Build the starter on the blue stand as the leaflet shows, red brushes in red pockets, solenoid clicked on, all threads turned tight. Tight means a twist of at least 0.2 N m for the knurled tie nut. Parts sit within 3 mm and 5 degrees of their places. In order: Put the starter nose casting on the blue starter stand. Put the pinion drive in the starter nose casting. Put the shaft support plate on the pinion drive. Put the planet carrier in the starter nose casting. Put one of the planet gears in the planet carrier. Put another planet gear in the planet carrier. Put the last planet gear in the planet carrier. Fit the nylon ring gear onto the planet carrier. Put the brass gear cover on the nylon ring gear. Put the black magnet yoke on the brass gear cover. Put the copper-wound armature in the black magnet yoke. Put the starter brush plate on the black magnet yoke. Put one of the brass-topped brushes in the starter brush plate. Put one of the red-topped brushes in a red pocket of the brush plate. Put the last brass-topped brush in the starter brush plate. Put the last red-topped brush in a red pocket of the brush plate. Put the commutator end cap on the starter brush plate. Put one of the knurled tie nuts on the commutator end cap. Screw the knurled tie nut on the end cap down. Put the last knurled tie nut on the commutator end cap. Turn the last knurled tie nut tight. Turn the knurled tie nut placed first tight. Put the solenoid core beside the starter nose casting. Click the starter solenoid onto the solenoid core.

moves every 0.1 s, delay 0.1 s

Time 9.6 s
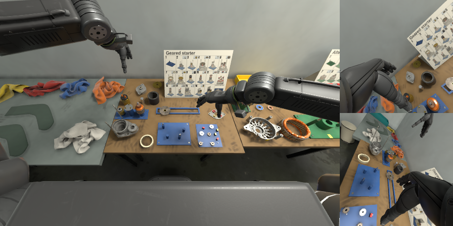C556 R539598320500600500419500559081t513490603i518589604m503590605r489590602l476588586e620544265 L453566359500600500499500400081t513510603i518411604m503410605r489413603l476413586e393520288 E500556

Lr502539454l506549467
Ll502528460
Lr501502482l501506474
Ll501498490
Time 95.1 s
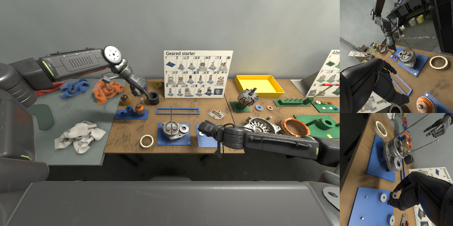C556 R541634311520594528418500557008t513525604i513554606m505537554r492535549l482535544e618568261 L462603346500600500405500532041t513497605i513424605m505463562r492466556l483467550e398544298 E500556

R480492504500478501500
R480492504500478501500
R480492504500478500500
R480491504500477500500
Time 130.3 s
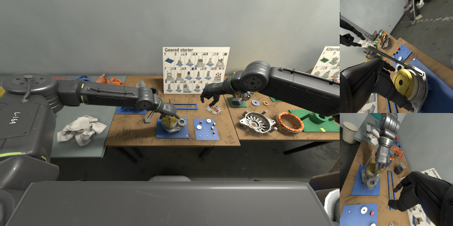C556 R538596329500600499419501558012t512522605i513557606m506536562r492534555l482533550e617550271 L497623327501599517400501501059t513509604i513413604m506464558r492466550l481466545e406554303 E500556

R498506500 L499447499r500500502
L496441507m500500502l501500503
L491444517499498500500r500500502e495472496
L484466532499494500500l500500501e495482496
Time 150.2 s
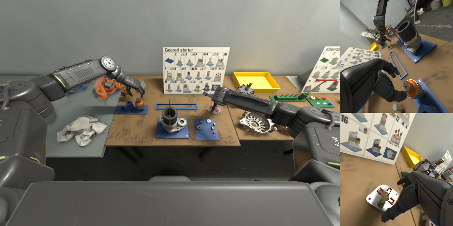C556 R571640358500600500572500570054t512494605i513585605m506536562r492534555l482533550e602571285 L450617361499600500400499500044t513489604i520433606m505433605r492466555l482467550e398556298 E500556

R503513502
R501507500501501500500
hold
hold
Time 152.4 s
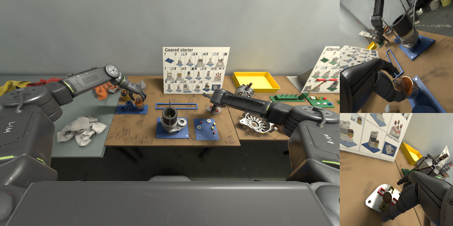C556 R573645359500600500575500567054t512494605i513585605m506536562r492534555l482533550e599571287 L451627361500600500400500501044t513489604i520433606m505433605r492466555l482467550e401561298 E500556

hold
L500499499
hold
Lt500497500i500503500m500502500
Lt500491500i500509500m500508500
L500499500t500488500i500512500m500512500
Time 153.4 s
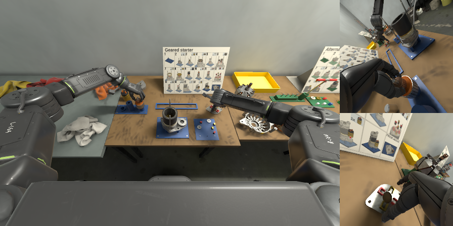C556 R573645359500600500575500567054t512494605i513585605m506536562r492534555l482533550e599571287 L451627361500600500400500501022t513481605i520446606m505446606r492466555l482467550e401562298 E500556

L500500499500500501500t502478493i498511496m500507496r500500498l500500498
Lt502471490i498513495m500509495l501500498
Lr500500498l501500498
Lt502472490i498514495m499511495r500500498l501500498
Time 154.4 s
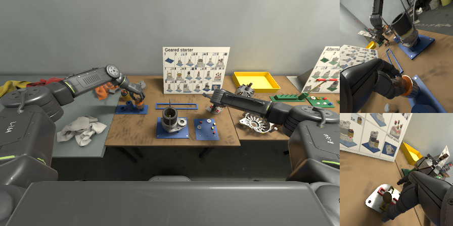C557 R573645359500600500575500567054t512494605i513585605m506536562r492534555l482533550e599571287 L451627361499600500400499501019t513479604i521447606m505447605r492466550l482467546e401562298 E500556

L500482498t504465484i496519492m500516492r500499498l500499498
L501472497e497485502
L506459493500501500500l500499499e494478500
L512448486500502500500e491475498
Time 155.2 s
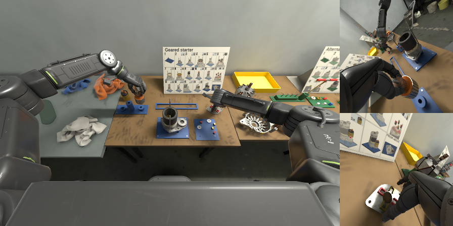C557 R573645358500600500575500567054t512494605i513585605m506536562r492534555l482533550e600571287 L457606354499600501400499505020t512479604i521447606m507446605r492465547l482465543e395551295 E500556

L538457460499507499500e500481500
L538457460499507499500e503481502
L540459460499506500500e509479506
L544463462499506500500e515480510
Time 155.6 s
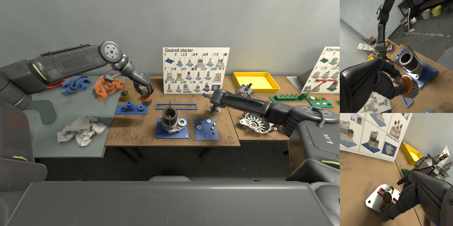C557 R573645359500600500575500567054t512494605i513585605m506536562r492534555l482533550e599572287 L470593340500600501401500513020t512479604i521447606m507446605r492464547l482465543e394544295 E500556

L551472468e524482516
L556483475t507465484m497517491e530487520
L550504483e532497521
L539521489e528506518
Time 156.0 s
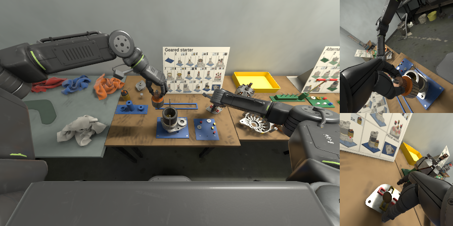C556 R573644359500600500575500567054t512494605i513585605m506536562r492534555l482533550e599571287 L487582329499600500402499519020t513479604i521447606m507446605r492464547l482465543e401537299 E500556

L522528494e518512512
L509524497t503465484m500514493e508512506
L502515498e504508503
L500507498
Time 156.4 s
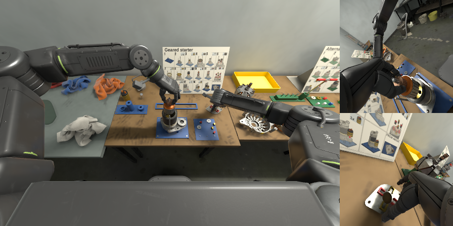C557 R573645359500600500575500567054t512494605i513585605m506536562r492534555l482533550e599571287 L497591326499600500402499519019t516478605i520446606m503448605r492464547l482465543e407539303 E500556

L500501498
Lt501466484i496521492
L499498499
hold
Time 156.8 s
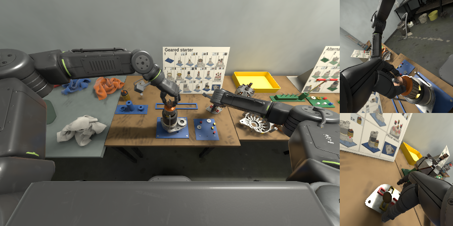C557 R573645359500600500575500567054t512494605i513585605m506536562r492534555l482533550e599571287 L498593326500600500402500519018t516478605i519446606m502449604r492464547l482465543e408540304 E500556

Lt499467485i500523491
hold
Lt497467485m503513493
hold
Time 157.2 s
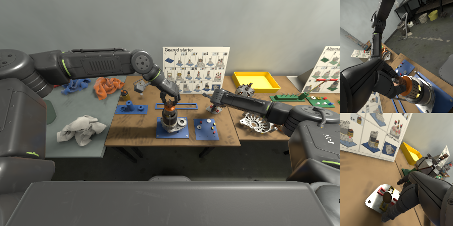C557 R573645359500600500575500567054t512494605i513585605m506536562r492534555l482533550e599571287 L497593326500600500402500519018t517477604i514444606m501449605r492464547l482465543e408540304 E500556

Lt495467485i503524490
hold
L499497498502500499500
L498497497503501498500i500521491
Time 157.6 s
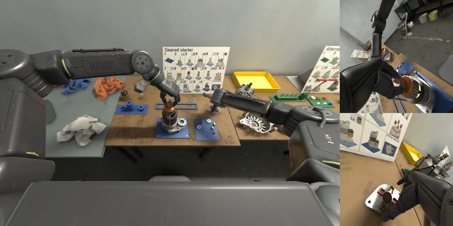C557 R573645359500600500575500567054t512494605i513585605m506536562r492534555l482533550e599571287 L497593326500600500402500519020t511478604i517446606m506447605r492464547l482465543e408540304 E500556

Lt506466485i499519492
Lt510467485i497517493m498517491
L500500499t513467486i494511496m498519491
L500502499t515467486i495512495m498519490
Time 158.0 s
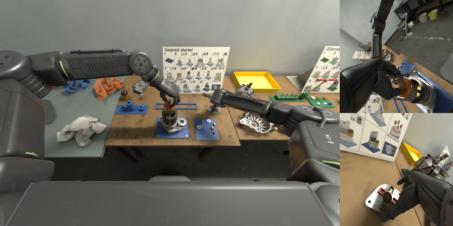C557 R573645359500600500575500567054t512494605i513585605m506536562r492534555l482533550e599571287 L497593326502600502402501519016t502477603i523451604m507445606r492464547l482465543e406541303 E500556

L500504499
L499504498t514466485i496516493
L499504498
L499505498t513465484i496517493
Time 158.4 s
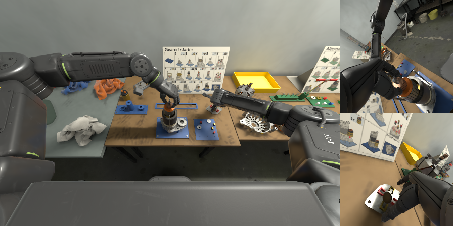C557 R573645359500600500575500567054t512494605i513585605m506536562r492534555l482533550e599571287 L497595326502600502402501519019t507478604i521448606m510446605r492464547l482465543e407542303 E500556

L499507499
L499497500
Lt510466484i496520492m495519490
hold
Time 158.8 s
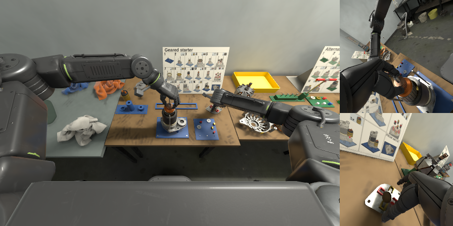C556 R573645359500600500575500567054t512494605i513585605m506536562r492534555l482533550e599571288 L497596326501600502402501519020t512478604i521446606m509446605r492464547l482465543e407542304 E500556

hold
hold
Lt502465484m496516491
hold
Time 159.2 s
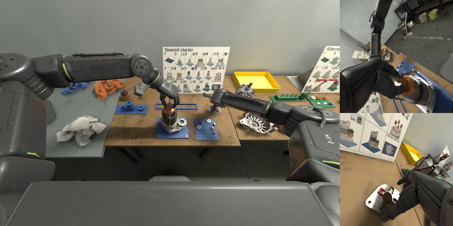C557 R573645359500600500575500567054t512494605i513585605m506536562r492534555l482533550e599571287 L497595326502600502402501519020t519479605i518446606m508448605r492464547l482465543e407542303 E500556

L499495499t499465484m497515492
L499494499m499512494
L499493499t498465484i500521491m500510495
hold
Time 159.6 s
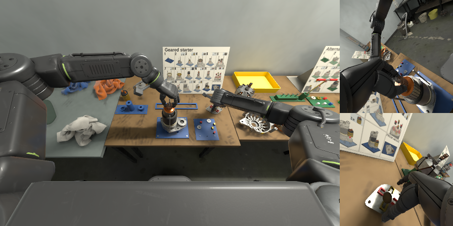C557 R573645359500600500575500567054t512494605i513585605m506536562r492534555l482533550e599571287 L497595326502600502402501519019t519479605i517445606m504451604r492464547l482465543e406542303 E500556

hold
hold
Lt503466484i494520492
hold
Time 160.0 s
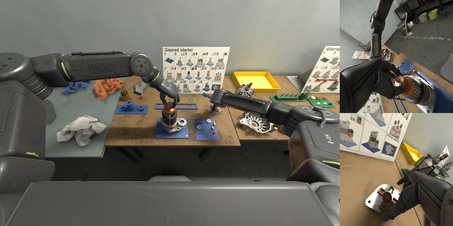C557 R573645359500600500575500567054t512494605i513585605m506536562r492534555l482533550e599571287 L497594326502600502402501519017t512478604i524446606m504450604r492464547l482465543e406542303 E500556

hold
L499496500498499497500
L499496502495499494500t507467485i493520492
L499496502495499494500
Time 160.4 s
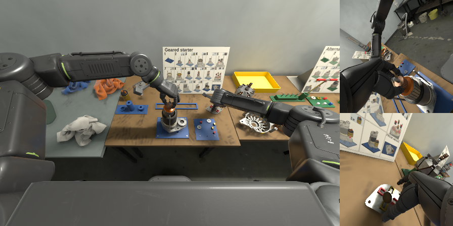C557 R573645359500600500575500567054t512494605i513585605m506536562r492534555l482533550e599571287 L497594326502600502402502519017t510477604i524446606m504449604r492464547l482465543e406542303 E500556

L499497501
L500497500499500498500t508467485i493521491
hold
L500497498
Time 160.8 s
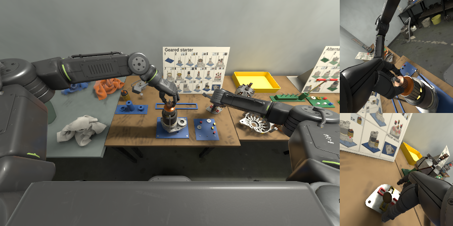C557 R573645359500600500575500567054t512494605i513585605m506536562r492534555l482533550e599571287 L497594327508600497402508518017t511477604i524446606m504449604r492464547l482465543e405545303 E500556

hold
Li493522490
hold
hold
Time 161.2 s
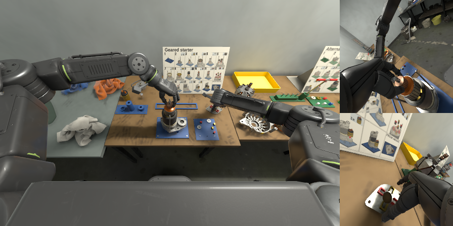C557 R573645359500600500575500567054t512494605i513585605m506536562r492534555l482533550e599571287 L497594327508600497402509518017t512477604i524446606m504450604r492464547l482465543e405545303 E500556

Lt508466484i491523490
L499497499500500498500
hold
Lt504466484i498525489m501508496
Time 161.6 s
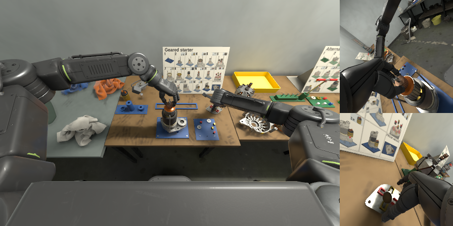C557 R573645359500600500575500567054t512494605i513585605m506536562r492534555l482533550e599571287 L497594327509600497402509518017t516477604i518444606m504451603r492464547l482465543e405545302 E500556

L499498498t498467484m501505497
L499500498t494468485m501503498
L499502498
L499504499i493527488m500505498
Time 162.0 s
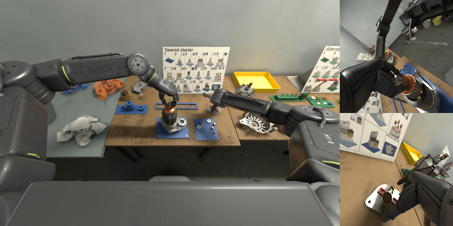C557 R573645359500600500575500567054t512494605i513585605m506536562r492534555l482533550e599571287 L497594327510599497402511518016t518476604i523444606m505453603r492464547l482465543e404546302 E500556

L499504499
L500504498t505469485m500508496
L500505498
L499497498500500500500
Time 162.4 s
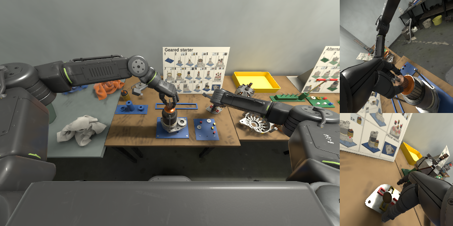C557 R573645359500600500575500567054t512494605i513585605m506536562r492534555l482533550e599571287 L497596328510599497402511518015t511475604i524445606m504450604r492464547l482465543e405547302 E500556

hold
Lt508469485
Li492527487
hold
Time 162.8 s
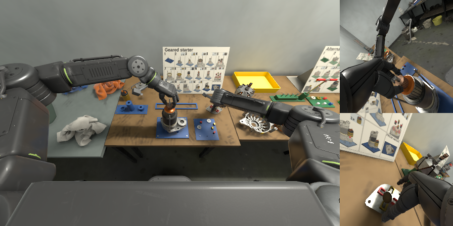C556 R573645359500600500575500567054t512494605i513585605m506536562r492534555l482533550e599571287 L497596327510599497402511518015t511475604i524445606m504450604r492464547l482465543e404547302 E500556

hold
L500497498
L500496498
L500494498t506469485m501507498
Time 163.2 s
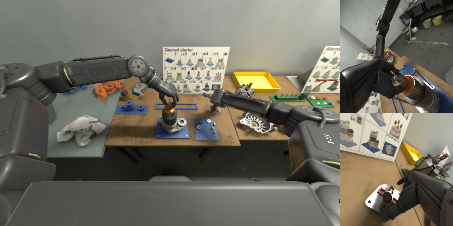C557 R573645359500600500575500567054t512494605i513585605m506536562r492534555l482533550e599571287 L497596327510599497402511518016t513476604i522444606m504451603r492464547l482465543e404547302 E500556

L500493498
Lm501505498
L499496498
Lt500468485m500502499
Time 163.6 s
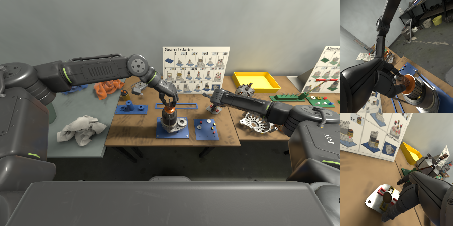C557 R573645359500600500575500567054t512494605i513585605m506536562r492534555l482533550e599571287 L497595327510599497402511518016t518477604i521444606m505454603r492464547l482465543e404547302 E500556

hold
hold
L499497500
L499496502502501501500
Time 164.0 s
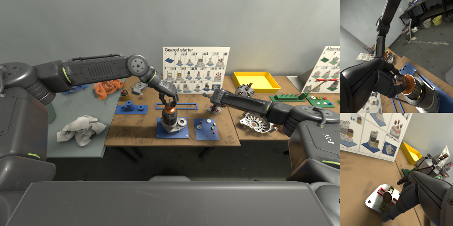C557 R573645359500600500575500567054t512494605i513585605m506536562r492534555l482533550e599571287 L497595327510599497402511518016t517476604i521444606m504453603r492464547l482465543e404547302 E500556

L499496502t499468485m501502499
hold
L500498499
L500500499
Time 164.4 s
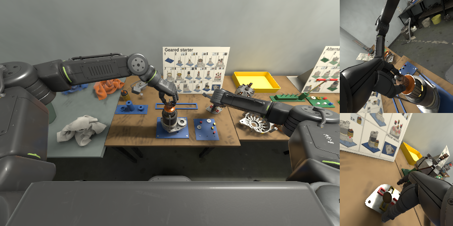C557 R573645359500600500575500567054t512494605i513585605m506536562r492534555l482533550e599571287 L497595328509600499402510519016t516476604i521444606m505453604r492464547l482465543e405547302 E500556

L500503499
L499504499
L499505499t499468485
L499507499
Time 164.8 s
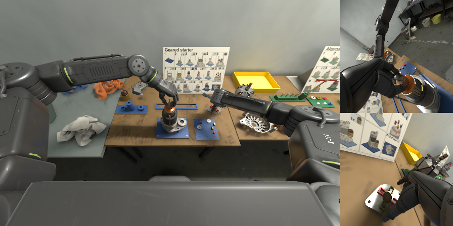C556 R573644359500600500575500567054t512494605i513585605m506536562r492534555l482533550e599571287 L497596328510600499402510519016t516476604i521444606m505453603r492464547l482465543e405547303 E500556

L500497500
L499496501
hold
hold
